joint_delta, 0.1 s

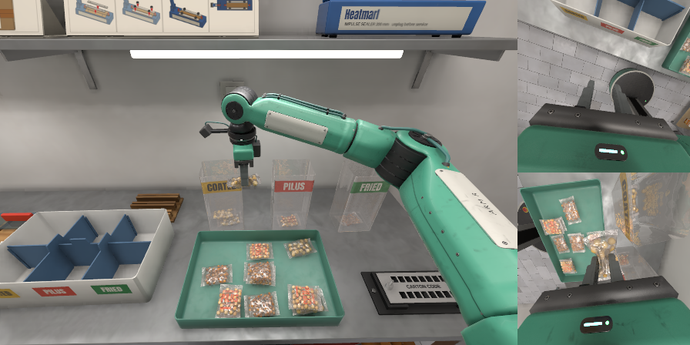R joints 94 20 -80 85 93 -102 -21, 622 -44 1086, 0 0 -100, 100 -5 0, 19. L joints 134 102 -100 133 102 -113 35, 329 471 1125, 15 0 -99, 2 -100 0, 36. Torso joints 629. Base. Head -9 34. Camera 141 -12 1439, 81 -12 -57, -15 -99 0

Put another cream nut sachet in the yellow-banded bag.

R517438503384492489447499 L500500500499500500500500 B500500500
